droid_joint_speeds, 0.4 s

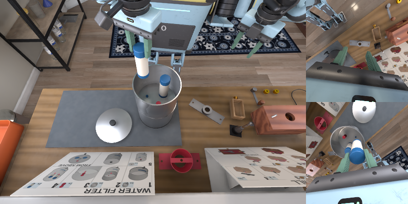R joints 143 21 -89 88 -59 102 -86, 434 -67 446, -1 0 -100, -38 -92 0, 43. L joints 131 70 -74 133 121 -110 -147, 295 296 365, 0 0 -100, 61 79 0, 56. Torso joints 460. Base. Camera 754 14 750, -45 -6 -89, -13 99 0

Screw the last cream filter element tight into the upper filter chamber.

[-0.28, 0.02, -0.12, 0.32, -0.24, -0.32, 0.14, 0.70, -0.01, 0.01, 0.00, 0.00, -0.01, 0.00, -0.01, 0.49, 0.001, 0.000, 0.000, 0.000]
